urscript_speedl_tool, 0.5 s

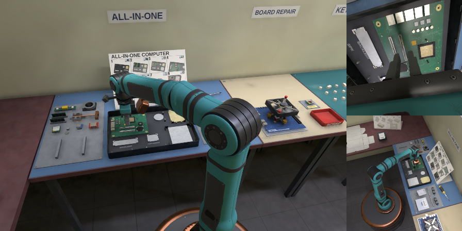R -201 731 799, 0 100 0, -21 0 98, 19. Camera 786, 2 65 76, 100 -3 0

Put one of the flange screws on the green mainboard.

speedl(in_tool([-0.220, 0.022, -0.020, 0.00, 0.00, 0.00]), a=5)
rq_move(212)
